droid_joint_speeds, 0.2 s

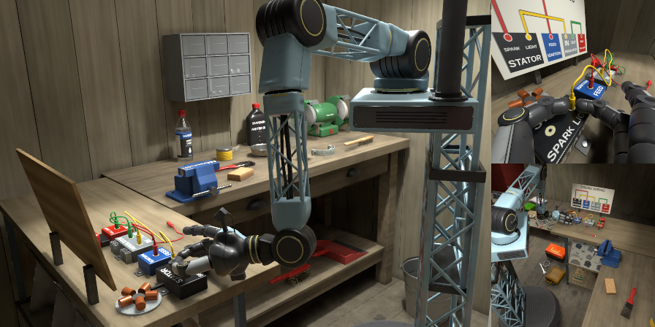R joints -64 76 11 97 64 -83 79, 507 594 56, 97 6 -22, 6 -100 -1, 9, tips 0 -18 156, 30 94 176, 0 14 159, -30 95 176. Torso joints 715. Base. Camera 32 1384 510, 34 -91 -25, -94 -34 -4

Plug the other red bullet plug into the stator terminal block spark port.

[0.12, -0.26, 0.05, 0.48, -0.26, 0.24, 0.15, 0.82, 0.000, -0.035, 0.006, 0.000, 0.097, -0.053, 0.000, 0.041, 0.002, 0.000, 0.099, -0.055, 0.000, 0.000, 0.000, 0.00]
